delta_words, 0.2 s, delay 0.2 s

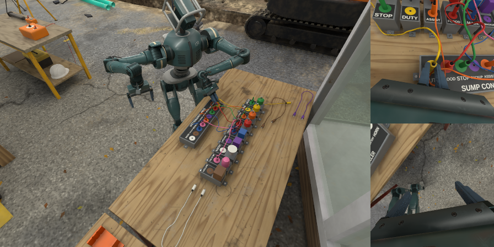R -279 753 864, 0 100 0, -90 0 -44, 110. L 175 919 1023, 47 74 -48, -72 1 -69, 13. Base. Camera 988, -3 74 67, 100 4 0

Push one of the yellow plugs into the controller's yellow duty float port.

R right 1 near 2 tipaway 0 L up 1 tipaway 2 tipleft 1 close 13 B500500500
